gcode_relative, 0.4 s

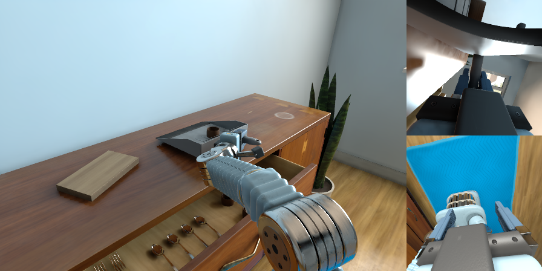R 424 -202 840, 0 0 -100, 0 -100 0, 94. L 385 614 856, 94 33 -6, 2 11 99, 26. Camera -256 172 1220, 66 62 -43, 70 -72 3

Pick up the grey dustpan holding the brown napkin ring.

T2 G91 G1 X-0.3 Y-6.8 Z27.1 A0.4 B-0.6 C-0.5 S0.1
